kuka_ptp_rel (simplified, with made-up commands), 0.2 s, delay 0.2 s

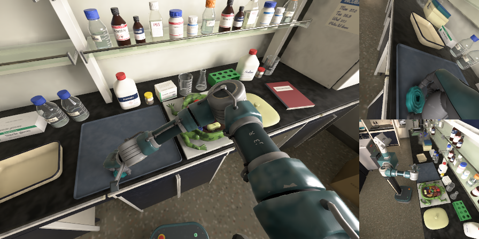R joints 85 3 -116 104 45 -38 53, 361 226 20, 1 0 -100, 29 96 0, 36, tips 15 11 124, 15 81 125, 6 44 67, -10 40 60, -22 40 54. Torso joints 687. Base. Head -5 49. Camera 131 -7 605, 65 -5 -76, -8 -100 0

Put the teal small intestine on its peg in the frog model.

PTP_REL {A1 2.05, A2 0.39, A3 1.01, A4 1.31, A5 2.38, A6 -0.53, A7 -0.57}
GRIP(21.3)
